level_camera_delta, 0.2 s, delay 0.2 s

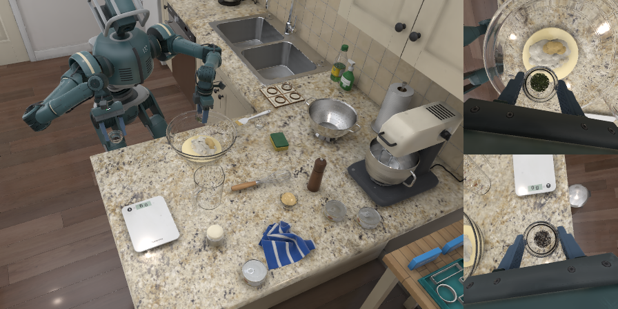R -397 1014 1101, 26 86 -43, -85 -1 -52, 57. L -73 1054 1291, -9 100 -3, 36 0 -93, 57. Base. Camera 1240, 4 70 71, 100 -5 0

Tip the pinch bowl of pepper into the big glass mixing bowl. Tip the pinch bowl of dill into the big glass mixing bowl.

R500500500500500500490 L500500500500500500490 B525557469
